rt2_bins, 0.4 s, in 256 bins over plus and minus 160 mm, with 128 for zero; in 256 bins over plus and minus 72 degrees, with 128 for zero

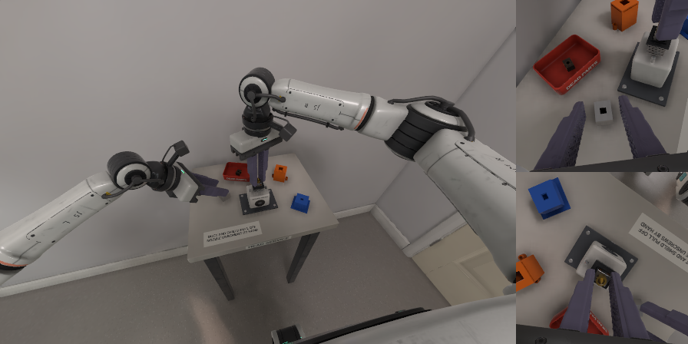R 498 -95 895, -1 0 -100, -43 90 0, 21. L 535 25 844, 34 -58 -74, -86 -51 0, 46. Base. Camera 150 -18 1270, 70 -16 -70, -22 -98 0

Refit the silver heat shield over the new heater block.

0 128 128 128 128 128 161 236 128 128 128 128 128 128 164 128 128 128
